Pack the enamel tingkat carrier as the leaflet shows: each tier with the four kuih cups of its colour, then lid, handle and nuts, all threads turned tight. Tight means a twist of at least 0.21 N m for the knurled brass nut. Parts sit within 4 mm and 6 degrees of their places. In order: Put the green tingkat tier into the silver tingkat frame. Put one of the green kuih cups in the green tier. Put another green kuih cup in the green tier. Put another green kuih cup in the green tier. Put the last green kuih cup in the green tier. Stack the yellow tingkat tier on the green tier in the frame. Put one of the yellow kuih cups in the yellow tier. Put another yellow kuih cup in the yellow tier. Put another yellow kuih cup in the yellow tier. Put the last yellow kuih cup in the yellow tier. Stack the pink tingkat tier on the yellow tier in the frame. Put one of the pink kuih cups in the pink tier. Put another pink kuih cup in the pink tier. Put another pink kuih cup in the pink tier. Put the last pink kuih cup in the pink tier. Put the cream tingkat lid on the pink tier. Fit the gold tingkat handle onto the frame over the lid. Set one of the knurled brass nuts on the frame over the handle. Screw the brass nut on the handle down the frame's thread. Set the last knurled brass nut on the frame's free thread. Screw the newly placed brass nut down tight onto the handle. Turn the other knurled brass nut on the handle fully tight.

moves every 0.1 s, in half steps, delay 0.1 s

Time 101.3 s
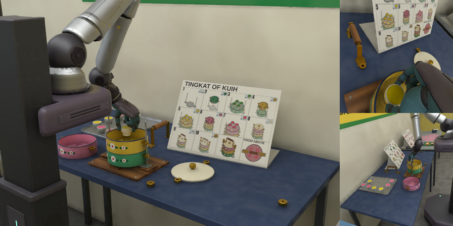C517 R458631626485597520599514505023t515521624i515573625m506545562r490542556l478542551e471496603

hold
hold
hold
R499508498
R497520499
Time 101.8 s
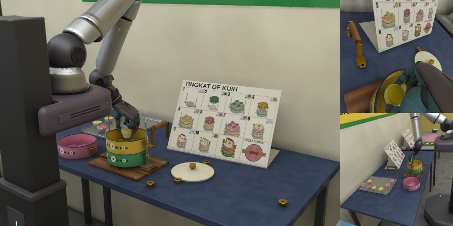C517 R458632626485597520599514505023t515521624i515573625m506545562r490542556l478542551e472498604

R498528501
R500528500
R502520499
hold
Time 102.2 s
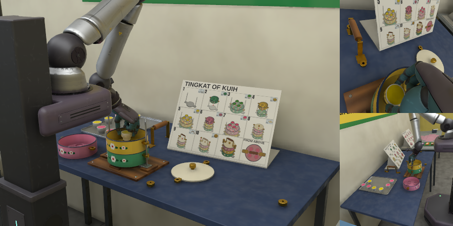C517 R458636626485597520599514505023t515521624i515573625m506545562r490542556l478542551e472502606

hold
hold
Rt501508499i501492499
R499496498t500503500i500497500
R499482498t500499500i500501500
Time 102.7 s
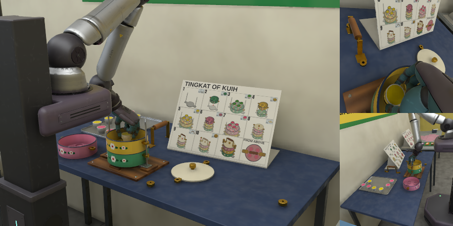C517 R458637626485597520599514505024t515520624i515573625m506545562r490542556l478542551e473504607

R499460498t500497500i500503500
R501424497t500495500i500505500
R501392497t500496500e460386423
R496360505499496498500i500502500m500499505r500498503l500499501e437358393
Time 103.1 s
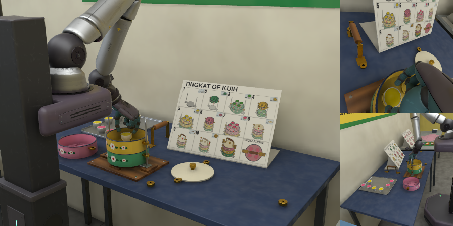C517 R458630626485597520599514505030t515516624i515578625m506545562r490542556l478542551e471498604

R488346519497492499500m500499506r500498506l501498505e418356374
R470366558492476498500t500499500m500500506r500500505l500499504e422392402
R451406600486460497500m500500506r500500503l500499503
R437464635481446495500m500499505r500500502l500500502
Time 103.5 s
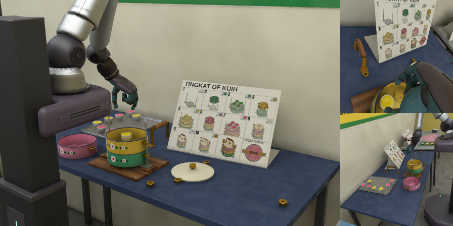C517 R455607631485597517598513512032t515515624i515579625m506544569r490541561l478540555e460476587

R427512650479438492500i500501500m500499504r500500502
R425544654479436489500r500500502l501500502
R422558653480436486500r500500502
R422562653483436484500r500500502l500500502
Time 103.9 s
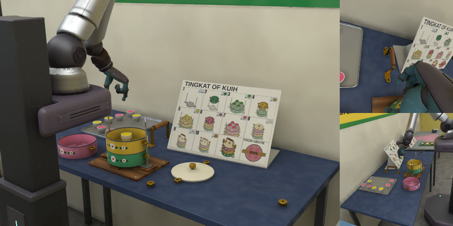C517 R444608655487599500590512542032t515515624i515579625m506543574r490541564l479539557e457481595

R421564651485436483500l500500502
R423564650487436482500r500499501
R423564650489436481500
R423564650490436480500
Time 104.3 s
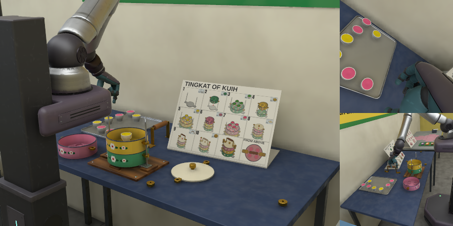C517 R431619679498599487571511570032t515515624i515579625m506543574r490540566l479539559e453498614

R423566650492436479500
R425570646494438478500
R429574637496440479500
R442588613498450482500
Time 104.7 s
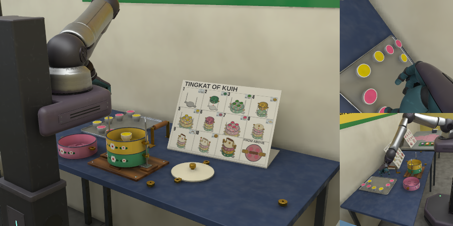C517 R419629704514598483543509590032t515515624i515579625m506543574r490540566l479539559e443517627

R457598583501462486500
R475592548
R489574523503488493500
R496544509
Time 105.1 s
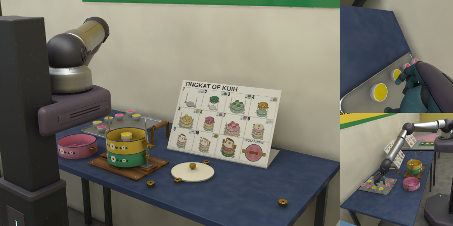C517 R412644718524596485525508596032t515515624i515579625m506543574r490540566l479539559e433539634

hold
hold
hold
hold
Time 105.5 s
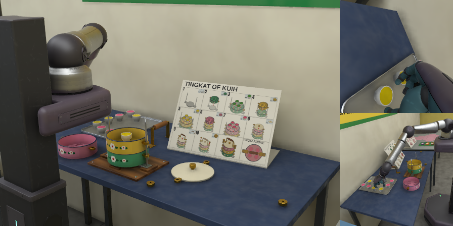C517 R412648719525596487523507597032t515515624i515579625m506543574r490540566l479539559e430544634

R500514496
R500528496
R500540496
R501540497
R502528496
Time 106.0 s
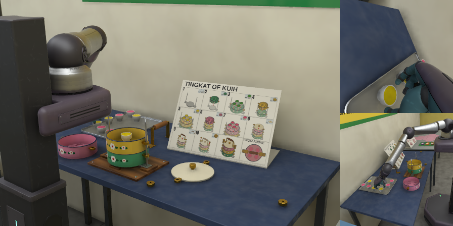C517 R412652718525596487523507597032t515515624i515579625m506543574r490540566l479539559e429547634

hold
hold
hold
R499498498501500502500
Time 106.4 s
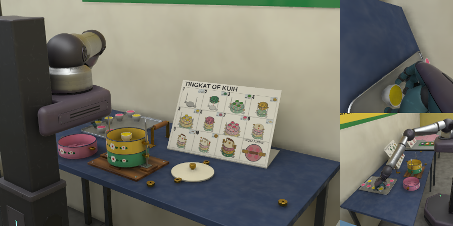C517 R412656718525596487523507597032t515515624i515579625m506543574r490540566l479539559e429550634

hold
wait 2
Rt500505500i500495500
hold
Rt500505500i500495500
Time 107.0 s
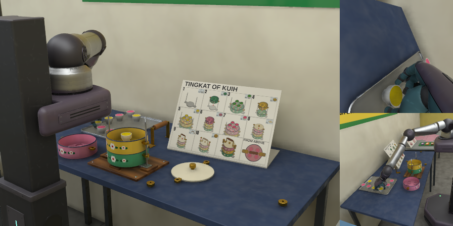C517 R412656719525596487523507597028t515517624i515577625m506543574r490540566l479539559e429550634

Rt500504500i500495500
Rt500504500i500495500
Rt500501500i500498500
Rt501505499i501494499m500500499r500500499l500500499
Rt501509498i501490498m500500497r500500497l500500497
Rt501511498i501488498m500500497l501500497
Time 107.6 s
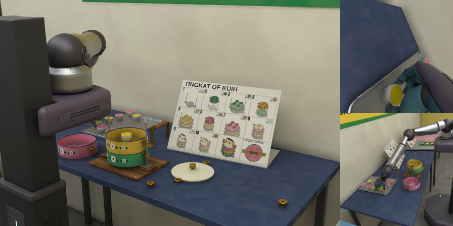C517 R412656719525596487523507597023t515520625i515573626m506543574r490540566l479539559e429550634

Rm500500497r500500497
R500488496t500512498i501488498m500500497r500500497l501501498
R500472496m500500497r500500497l500500498
R504444491t501512498m500500497r500500497l500500498
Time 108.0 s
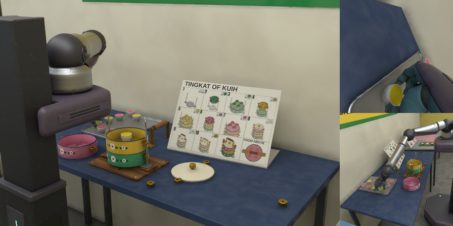C517 R412656718525596487523507597022t515521624i515572626m506543570r490540562l479540556e429550634

R509412485500498500500m500500497r500500497l500500498
R524394459500496500500
R544396422500494500500m500500497r500501498l500501498
R563416384500492500500
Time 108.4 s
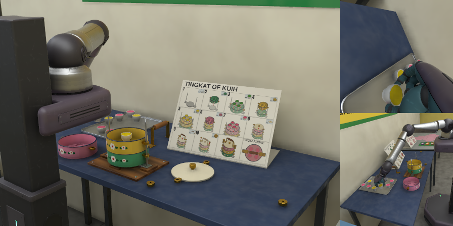C517 R413645717525596488522506597022t515521624i515572626m506543566r490540558l479540553e433539633

R578436359499490498500
R585452347497490499500m500501499r499501499l500501499
R586460342497490499500
R586464342498490501500
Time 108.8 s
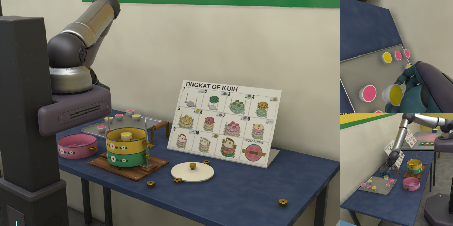C517 R424633697526596490517506598022t515521624i515572626m506544564r490541557l478541552e445516626

R586464342498490501500t500512498m500501499r500502499
R586464342498490501500e572420419
R586464342497488499500e575428412
R586466342497488499500e577436404
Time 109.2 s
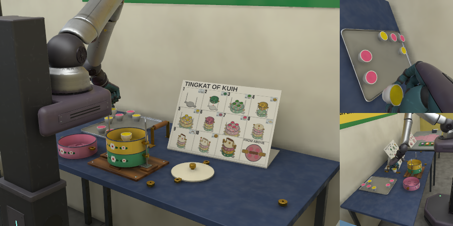C517 R438627673526596491512506599023t515521624i515572626m506545562r490543556l478542551e457500614

R585466343498488501500e574440394
R583464344498490501500e572444384
R583464344500490500500
R582472347500490500500
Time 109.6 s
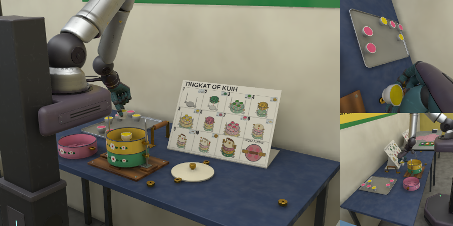C517 R452621648527596493505506600023t514521624i515572626m506545562r490543556l478542551e469490597

R580486351500488500500
R567518372498490501500e583516391
R547558408e595564437
R526580447
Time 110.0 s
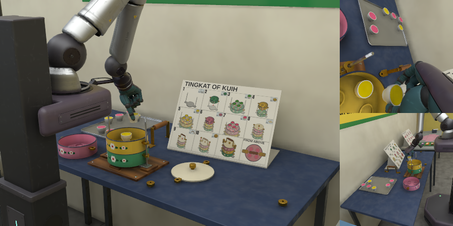C517 R466618624528596494499506600023t514521624i515572626m506545562r490543556l478542551e481485576

R510578475
R504556491
R500532496
hold
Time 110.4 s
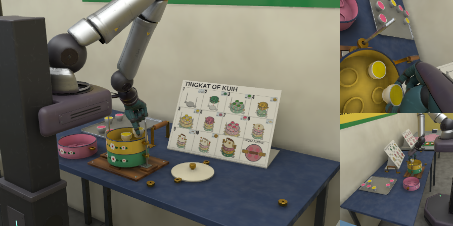C517 R469630617527596494498507600023t514521624i515572626m506545562r490543556l478542551e494499575

hold
hold
hold
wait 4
R499510498
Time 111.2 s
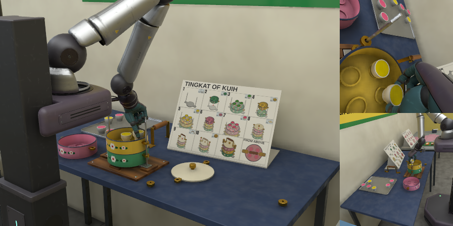C517 R469632617527596494498507600023t514521624i515572626m506545562r490543556l478542551e495501576

R497522499
R497530499500498500500
R497530499
R499520498
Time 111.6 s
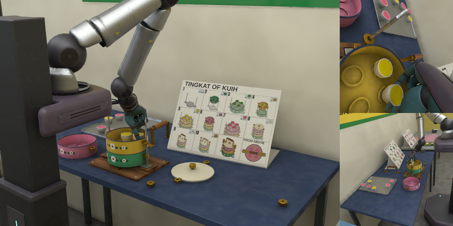C517 R469635617527596494497507600023t514521624i515572626m506545562r490543556l478542551e496504577

hold
hold
R499500498
hold
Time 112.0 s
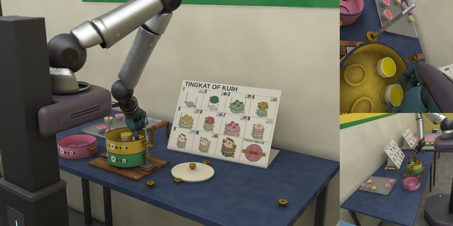C517 R469637617528596494497507600023t514521624i515572626m506545562r490543556l478542551e498507578

hold
Rt501506499i501494499
R499498498t501500500i501500500
R499484498t500498500i500502500
R499466498t500496500i500504500
R499436498t500494500i500507500m500499503r500499502l500499501e467428473
R499410498i500505500m500499506r500497503l500500503e446398458
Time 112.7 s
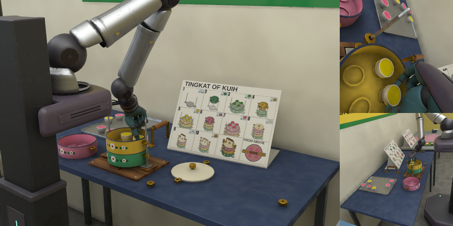C517 R469635617528596494497507600028t515517624i515576626m506545562r490543556l478542551e497505578

R499386498t500498500r500498506l500499503
R501374497m500500506r500499504l501498506
R499372498m500500506
R498382497i500499500m500499505r500500502l500500503
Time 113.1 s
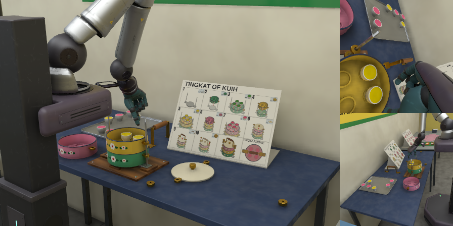C517 R469617617528596494497507600033t515514624i515580626m506544570r490540562l478539557e485486570

R498404497r500500502l500500502
R500430496m500500501r500500502
R501460497r500500502
R501480497r500500502
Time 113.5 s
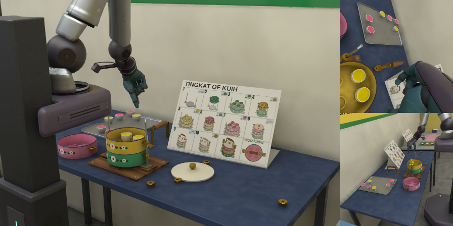C517 R469601617528596494497507600032t515514624i515579626m506543574r490540564l478539559e466469559

Rr500500502
R499498498
hold
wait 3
B500505500
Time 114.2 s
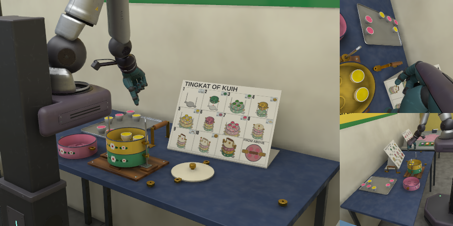C517 R469600617527596494497507600032t515514624i515579626m506544574r490540566l478539559e462467557

B500515500
B500527500
B500537500
B500546500
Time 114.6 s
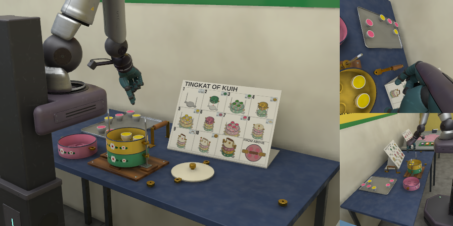C517 R463600621527596494497507600032t515514624i515579626m506544574r490540566l478539559e458467560

B500554500
B499561501
B499565501
B500568500
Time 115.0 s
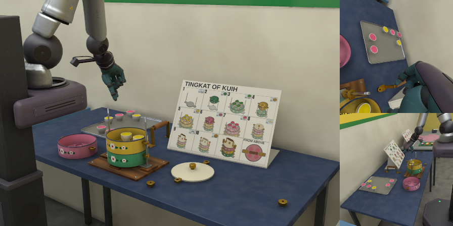C517 R445600636527596494497507600032t515514624i515579626m506544574r490540566l478539559e441467573

B500570500
B500570500
B499567501
B500563501
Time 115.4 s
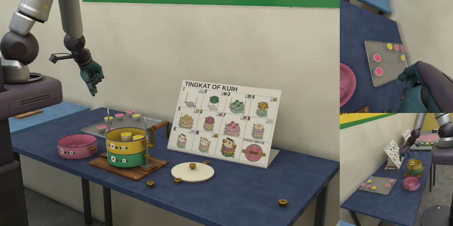C517 R421600654528596494497507600032t515514624i515579626m506544574r490540566l478539559e418467591

B500557500
B500550500
B499541500
B500531500
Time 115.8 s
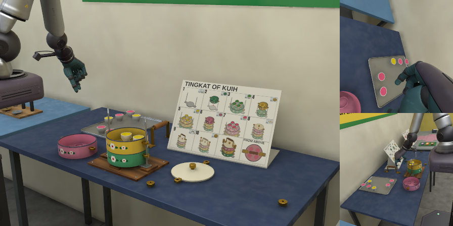C517 R402600668528596494497507600032t515514624i515579626m506544574r490540566l478539559e398467606

B500520500
B500510500
hold
hold
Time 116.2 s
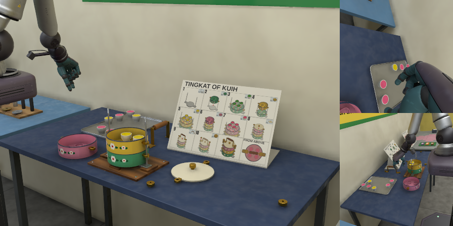C517 R397600672528596494497507600032t515514624i515579626m506544574r490540566l478539559e391467611

hold
hold
R501492506501500502500
R509488518500500504500
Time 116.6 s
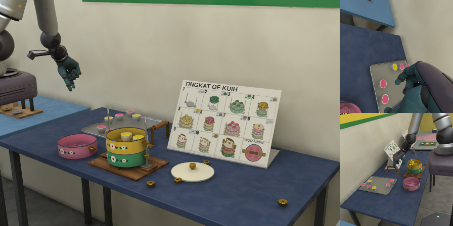C517 R397600672527596494497507600032t515514624i515579626m506544574r490540566l478539559e391467612

R521502543502498511500
R535524570500496516500
R547548598502496522500
R557560617502496527500
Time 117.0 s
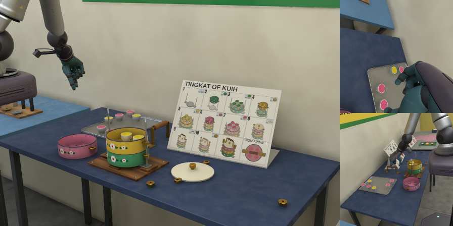C517 R400601680522598495495506600032t515514624i515579626m506544574r490540566l478539559e394469613

R561568627503496528500
R563570630503494528500
R562572633504494530500
R564572632503494531500
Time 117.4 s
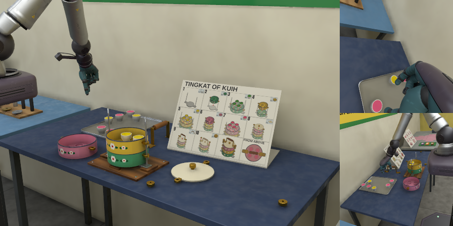C517 R409612701506600496491504600032t515514624i515579626m506544574r490540566l478539559e412485624

R563574630502494529500
R560578625502496529500
R551588612503496524500e539646572
R544598592504496521500
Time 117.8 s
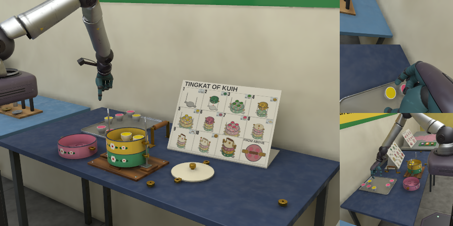C517 R419625722488599496488502599032t515514624i515579626m506544574r490540566l478539559e424506635

R532606567502498515500
R521604543
R510588524500500504500
R505566511
